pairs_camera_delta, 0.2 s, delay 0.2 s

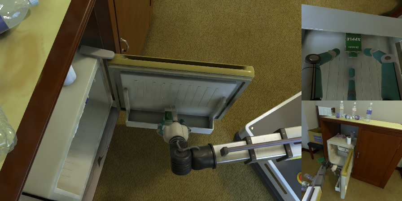R 84 68 1232, -5 -51 86, -87 -39 -29, 67, tips 0 -42 146, 36 21 146, -35 20 146. Camera 1522, 2 -34 -94

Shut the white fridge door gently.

position x=+1 y=+13 z=-5 rotation rx=+0.3 ry=+0.2 rz=+0.0 grip=-1 thumb thumb_x=+0 thumb_y=+0 thumb_z=+0 index index_x=+0 index_y=+0 index_z=+0 middle middle_x=-1 middle_y=+0 middle_z=+0
